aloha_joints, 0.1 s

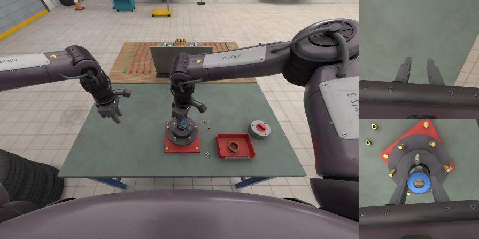R joints 105 10 -115 90 -68 15 108, 479 -13 174, -1 0 -100, -87 49 1, 44. L joints 116 52 -126 103 -72 12 -127, 479 288 193, 0 0 -100, -100 -9 0, 30. Torso joints 784. Base. Head 0 55. Camera 129 2 684, 57 0 -82, 0 -100 0
[2.023, 0.909, -2.202, 1.799, -1.251, 0.202, -2.216, 0.27, 1.837, 0.183, -2.006, 1.572, -1.183, 0.263, 1.890, 0.40, 0.784, 0.000, 0.000, 0.000, -0.001, 0.961]

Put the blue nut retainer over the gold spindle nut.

[2.023, 0.909, -2.201, 1.799, -1.251, 0.202, -2.216, 0.27, 1.814, 0.178, -2.016, 1.560, -1.170, 0.244, 1.885, 0.31, 0.784, 0.000, 0.000, 0.000, 0.001, 0.962]
